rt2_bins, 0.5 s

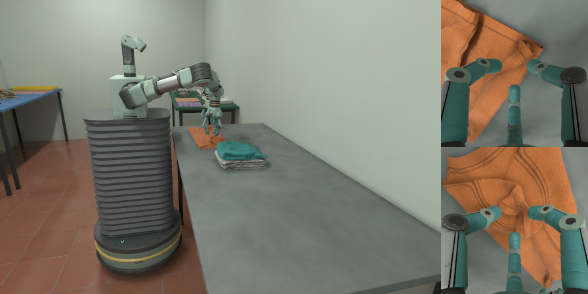R 463 -138 66, -5 0 -100, -50 87 2, 41, tips 0 -28 147, 25 14 147, -25 15 147. L 502 150 61, -2 0 -100, 50 87 -1, 39, tips 0 27 147, 24 -14 147, -24 -14 147. Base. Camera 156 -1557 473, 23 92 -32, 97 -23 2

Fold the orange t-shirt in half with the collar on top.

0 130 129 131 128 134 128 182 128 128 128 128 128 128 128 128 128 128 126 132 128 135 128 183 128 128 128 128 128 128 128 128 128 128 128 128
